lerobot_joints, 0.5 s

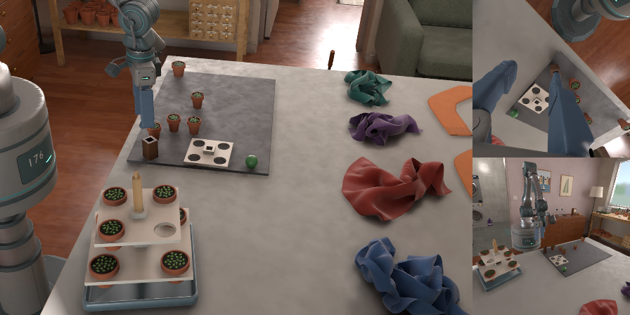R joints -7 17 123 4 43 -32, 447 59 1020, -5 4 -100, -58 81 6, 58. Torso joints 225. Base. Camera 960 -966 1679, -21 79 -57, 96 29 5
{"j1.pos": -6.6, "j2.pos": 16.8, "j3.pos": 122.7, "j4.pos": 3.8, "j5.pos": 42.7, "j6.pos": -32.0, "grip.pos": 65, "t1.pos": 224.7, "forward.pos": 0.0, "left.pos": 0.0, "turn_left.pos": 0.0}

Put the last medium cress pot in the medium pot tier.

{"j1.pos": -23.9, "j2.pos": 19.0, "j3.pos": 122.6, "j4.pos": 5.7, "j5.pos": 40.0, "j6.pos": -22.5, "grip.pos": 65, "t1.pos": 224.7, "forward.pos": 0.0, "left.pos": 0.0, "turn_left.pos": 0.0}
